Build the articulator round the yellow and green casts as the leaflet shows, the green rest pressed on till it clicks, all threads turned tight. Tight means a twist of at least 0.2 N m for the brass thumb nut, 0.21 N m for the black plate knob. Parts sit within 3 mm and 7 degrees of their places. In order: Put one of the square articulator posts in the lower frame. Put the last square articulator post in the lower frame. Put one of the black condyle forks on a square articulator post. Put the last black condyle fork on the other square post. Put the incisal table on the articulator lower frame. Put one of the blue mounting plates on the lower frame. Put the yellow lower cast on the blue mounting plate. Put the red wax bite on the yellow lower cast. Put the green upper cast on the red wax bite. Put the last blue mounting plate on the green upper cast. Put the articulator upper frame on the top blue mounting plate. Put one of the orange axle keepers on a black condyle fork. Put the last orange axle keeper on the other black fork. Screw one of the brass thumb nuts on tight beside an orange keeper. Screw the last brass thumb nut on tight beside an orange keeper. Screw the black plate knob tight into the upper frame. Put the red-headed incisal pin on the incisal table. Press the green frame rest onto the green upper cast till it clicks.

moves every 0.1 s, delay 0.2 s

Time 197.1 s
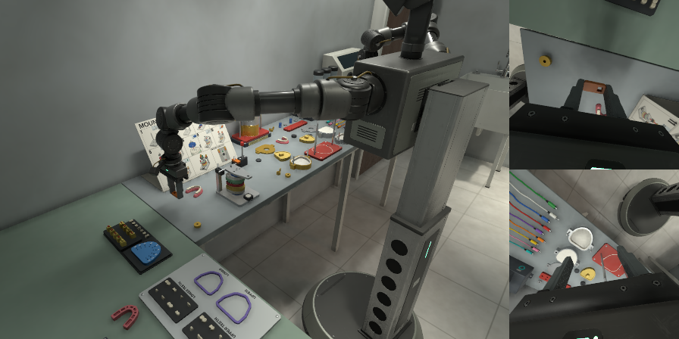C529 R636629649500600500512500401081e694542649 L436665503499600500427499569037e478569465

L551472543
L550473543e499484518
L546477539e500479524
L539483533
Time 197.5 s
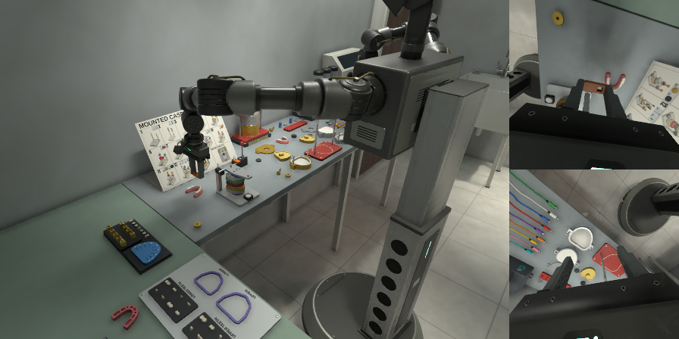C529 R636629649500600500512500401081e694542649 L455654519499600500428499569037e478564467

L529492523500501499500
L517498515500501499500
L507504506
L502506502
